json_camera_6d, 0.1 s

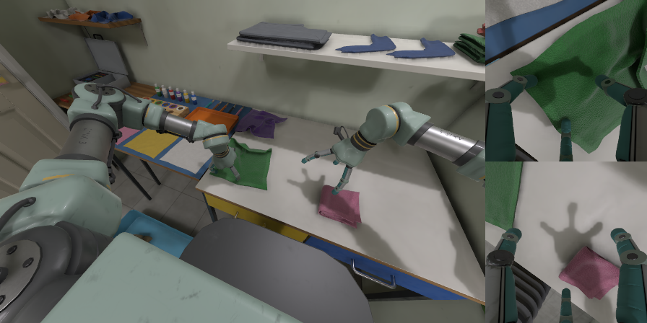R 302 33 588, -25 57 79, 89 45 -4, 142, tips 0 -82 147, 71 41 147, -71 41 146. L -60 31 705, 10 45 89, 34 -86 39, 100, tips 0 58 146, 50 -29 146, -51 -29 146. Base. Head 22 48. Camera 1320, 0 -67 -75
{"right": {"position": [0.302, 0.033, 0.588], "rotation": [0.378, -0.690, 0.618, 0.891, 0.453, -0.039], "gripper": 0.142, "thumb": [0.000, -0.082, 0.147], "index": [0.071, 0.041, 0.147], "middle": [-0.071, 0.041, 0.146]}, "left": {"position": [-0.060, 0.031, 0.705], "rotation": [-0.935, -0.260, 0.240, 0.338, -0.856, 0.391], "gripper": 0.100, "thumb": [0.000, 0.058, 0.146], "index": [0.050, -0.029, 0.146], "middle": [-0.051, -0.029, 0.146]}, "base": [0.000, 0.000, 0.000], "head": [0.383, 0.837]}

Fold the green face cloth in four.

{"right": {"position": [0.301, 0.033, 0.588], "rotation": [0.378, -0.690, 0.617, 0.891, 0.452, -0.040], "gripper": 0.142, "thumb": [0.000, -0.082, 0.147], "index": [0.071, 0.041, 0.147], "middle": [-0.071, 0.041, 0.146]}, "left": {"position": [-0.066, 0.051, 0.691], "rotation": [-0.941, -0.247, 0.230, 0.323, -0.860, 0.396], "gripper": 0.103, "thumb": [0.000, 0.058, 0.146], "index": [0.051, -0.032, 0.147], "middle": [-0.051, -0.032, 0.146]}, "base": [0.000, 0.000, 0.000], "head": [0.381, 0.838]}
